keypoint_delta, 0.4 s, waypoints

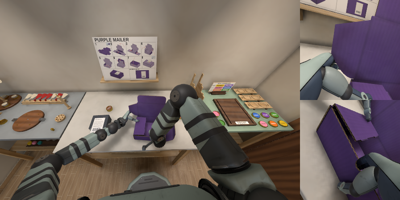R 14 712 266, 1 100 -7, -25 7 97, 16, tips 13 19 104, 17 47 104, 4 49 104, -10 45 102. L -95 639 411, 86 45 22, 23 4 -97, 79, tips 17 7 103, 17 -80 106, 3 -90 105, -11 -90 102. Base. Camera 726, 0 75 66, 100 0 0

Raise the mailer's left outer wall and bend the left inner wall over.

R501511497503497489501500498t500501500i500502502m500502501r500500500 L489514485491508491521478483t494499500i500501500m500500500r500501500 B500500500
